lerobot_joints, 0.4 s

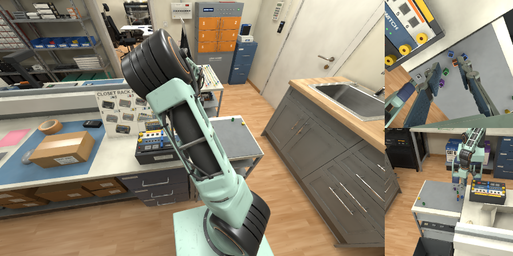R joints -39 38 -53 99 34 60 83, 527 -3 155, 0 -1 -100, 94 -34 0, 36. Torso joints 399. Base. Camera -1 119 675, 67 -14 -72, -21 -98 0
{"j1.pos": -38.5, "j2.pos": 38.5, "j3.pos": -53.4, "j4.pos": 99.2, "j5.pos": 34.2, "j6.pos": 60.4, "j7.pos": 83.5, "grip.pos": 26, "t1.pos": 398.6, "forward.pos": 0.0, "left.pos": 0.0, "turn_left.pos": 0.0}

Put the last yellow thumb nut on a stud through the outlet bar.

{"j1.pos": -17.4, "j2.pos": 39.9, "j3.pos": -43.9, "j4.pos": 93.3, "j5.pos": 30.6, "j6.pos": 59.3, "j7.pos": 45.5, "grip.pos": 26, "t1.pos": 398.6, "forward.pos": -0.1, "left.pos": 0.1, "turn_left.pos": 0.0}
